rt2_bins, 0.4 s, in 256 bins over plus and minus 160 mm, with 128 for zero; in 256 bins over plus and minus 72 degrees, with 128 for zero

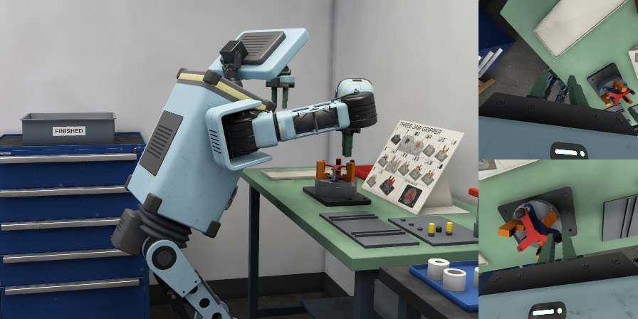R 507 -85 175, 0 0 -100, -15 -99 0, 15. L 455 359 306, 0 0 -100, 49 -87 0, 38. Base. Camera -570 -1829 487, 36 92 -17, 93 -36 1

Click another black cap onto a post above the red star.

0 115 203 127 128 128 148 239 128 128 128 128 128 128 166 128 128 128
